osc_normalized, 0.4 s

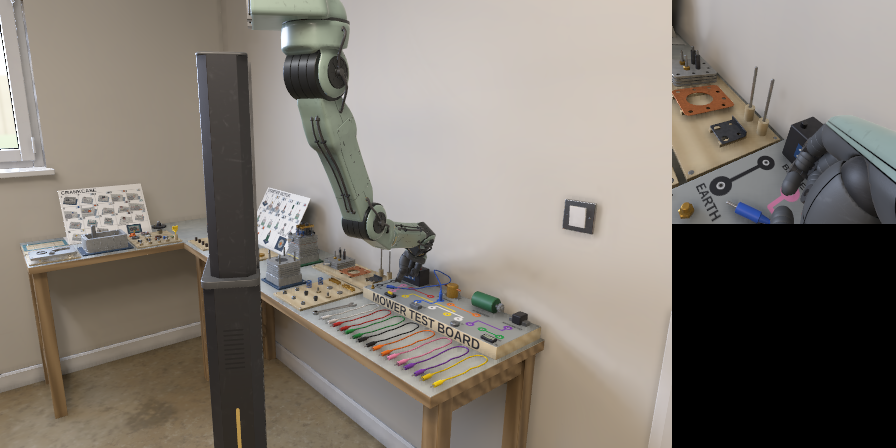R 440 500 66, -30 18 -94, 52 86 0, 5, tips 22 39 129, 24 73 131, 8 52 89, -14 48 80. Base. Camera -58 -1091 671, 16 96 -23, 99 -16 0

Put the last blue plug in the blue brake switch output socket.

[-0.009, 0.013, -0.040, 0.049, 0.092, -0.013, 0.92, 0.000, 0.000, 0.000, 0.000, 0.000, 0.000, 0.000, 0.000, 0.000, 0.000, 0.000, 0.000, 0.000, 0.000, 0.000]
